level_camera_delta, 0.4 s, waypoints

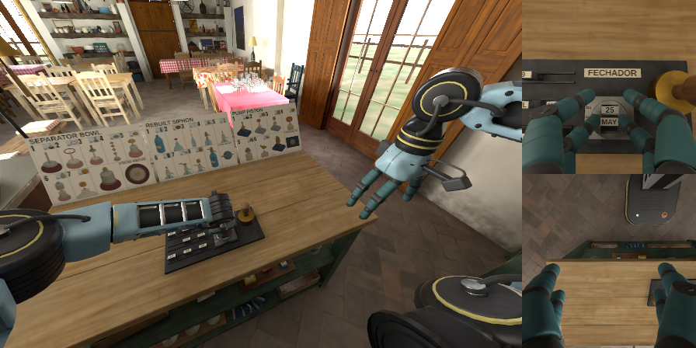R 268 292 268, 0 100 0, -93 0 -38, 112, tips 19 -66 131, 19 66 131, -19 66 131, -19 -66 131. L -143 544 375, -17 89 42, 93 0 37, 32, tips 19 24 131, 19 -24 131, -19 -18 134, -19 19 134. Base. Camera 608, 0 63 77, 100 0 0

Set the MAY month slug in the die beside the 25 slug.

R500500500500500500500 L500505500500500500501i500499500m500510497r500490497 B500500500
